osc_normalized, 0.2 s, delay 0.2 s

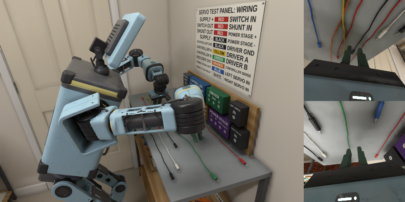R 487 -225 61, 9 -42 -90, 98 19 0, 20. L 416 205 62, -6 41 -91, -99 -15 0, 20. Base. Camera 135 -879 594, 20 89 -41, 96 -26 -7

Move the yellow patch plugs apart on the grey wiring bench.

[0.038, 0.286, 0.009, -0.005, 0.003, 0.048, 0.64, -0.001, 0.269, 0.004, 0.000, -0.006, 0.019, 0.64, 0.000, 0.000, 0.000]
